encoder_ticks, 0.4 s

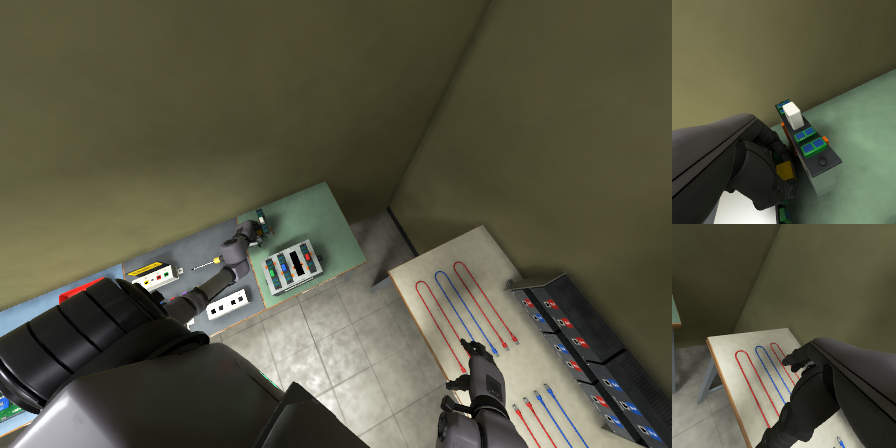R joints -38 22 142 6 -65 18, 283 -312 1120, 0 0 -100, 100 0 0, 96, tips 15 -12 123, 26 105 124, 5 106 125, -16 106 122, -40 102 103. L joints -26 22 73 -35 -23 109, 279 490 877, 25 -12 -96, -51 -86 -2, 9, tips 14 -29 124, 22 -63 125, 5 -44 71, -11 -40 63, -27 -38 56. Torso joints 721. Base. Camera 206 32 1809, 30 21 -93, 57 -82 0
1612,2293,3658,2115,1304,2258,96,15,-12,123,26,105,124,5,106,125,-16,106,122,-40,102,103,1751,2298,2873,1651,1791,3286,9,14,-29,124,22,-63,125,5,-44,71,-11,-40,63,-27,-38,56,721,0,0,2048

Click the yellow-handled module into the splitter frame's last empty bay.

1613,2293,3658,2115,1304,2258,96,15,-12,123,26,105,124,5,106,125,-16,106,122,-40,102,103,1747,2284,3033,1739,1515,3039,0,16,-41,121,21,-52,122,5,-44,67,-11,-40,60,-27,-38,55,722,0,0,2048
